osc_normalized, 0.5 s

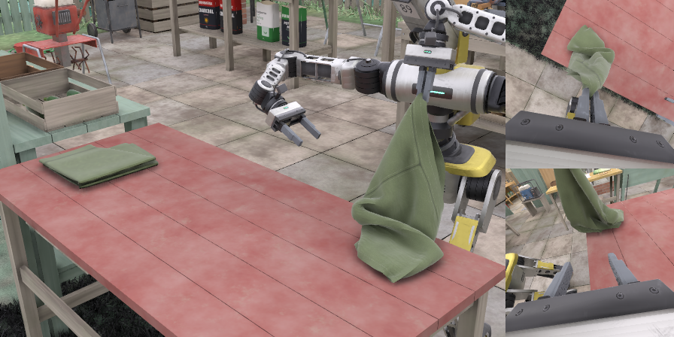R 370 -261 967, 19 87 -46, 98 -21 0, 66. L 387 70 1141, 31 0 -95, 1 -100 0, 5. Base. Camera 1824 568 1609, -75 -53 -40, -56 83 -3

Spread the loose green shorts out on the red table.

[0.000, 0.000, 0.000, 0.000, 0.000, 0.000, -0.21, 0.000, 0.000, 0.000, 0.000, 0.000, 0.000, 1.00, -0.847, 0.070, -0.260]
